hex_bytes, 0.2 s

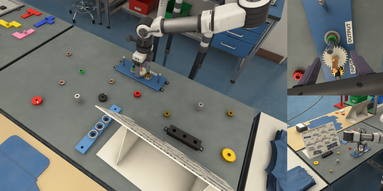R 42 619 642, 0 100 0, 46 0 89, 68. Base. Camera 662, 7 79 61, 100 -9 0

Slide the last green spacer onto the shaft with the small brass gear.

82A7E162C800800800619800800800
